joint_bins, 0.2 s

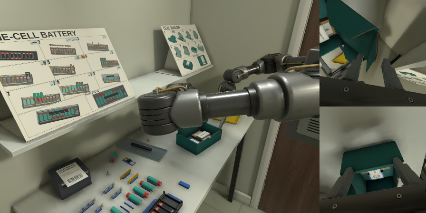R joints 78 27 -99 92 -50 3 63, 528 -74 74, 0 49 -87, -100 0 0, 83. L joints 77 49 -91 117 -21 -21 28, 582 114 234, 57 -67 -48, 65 1 76, 39. Torso joints 772. Base. Camera -10 840 613, 67 -63 -39, -68 -73 0

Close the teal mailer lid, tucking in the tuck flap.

128 128 128 128 128 128 128 192 139 133 130 131 109 140 150 91 128 128 128 128
